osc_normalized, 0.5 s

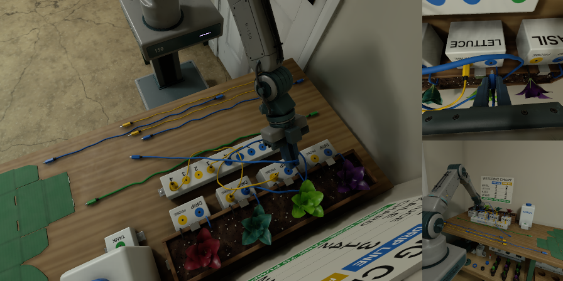R 800 102 123, 71 3 -70, -5 100 0, 11. Camera 891 -186 714, -37 18 -91, 43 90 0

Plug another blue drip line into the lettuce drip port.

[0.001, -0.008, -0.072, 0.000, 0.000, 0.000, 1.00]
